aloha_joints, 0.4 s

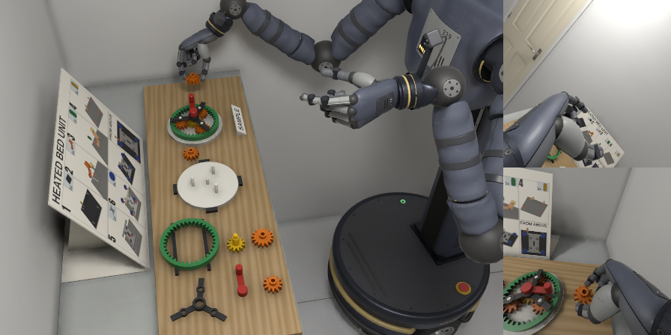R joints 28 15 17 96 22 -85 23, 619 -360 93, 21 40 -89, 89 -46 0, 21, tips 15 21 124, 15 67 126, 6 45 63, -10 42 56, -22 42 51. L joints 43 41 -9 141 30 -80 118, 514 190 446, 67 -74 -9, -75 -66 -5, 48, tips 15 -2 125, 15 -86 125, 6 -44 74, -10 -40 67, -22 -39 60. Torso joints 679. Camera 886 908 1096, -22 -64 -73, -94 34 -1
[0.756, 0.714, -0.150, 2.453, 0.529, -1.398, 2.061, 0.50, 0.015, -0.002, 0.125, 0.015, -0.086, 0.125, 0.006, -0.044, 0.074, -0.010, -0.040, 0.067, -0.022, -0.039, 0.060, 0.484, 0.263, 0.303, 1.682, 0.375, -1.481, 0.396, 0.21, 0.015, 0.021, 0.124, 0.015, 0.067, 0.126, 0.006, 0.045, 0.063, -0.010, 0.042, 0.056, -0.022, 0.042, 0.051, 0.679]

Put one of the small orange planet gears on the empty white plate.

[0.553, 0.860, -0.127, 2.358, 0.660, -1.232, 1.845, 0.35, 0.015, -0.010, 0.125, 0.015, -0.078, 0.126, 0.006, -0.043, 0.074, -0.010, -0.040, 0.066, -0.021, -0.039, 0.060, 0.615, 0.217, 0.152, 1.636, 0.423, -1.546, 0.369, 0.06, 0.015, 0.026, 0.123, 0.016, 0.062, 0.125, 0.006, 0.044, 0.065, -0.010, 0.042, 0.058, -0.021, 0.041, 0.053, 0.680]
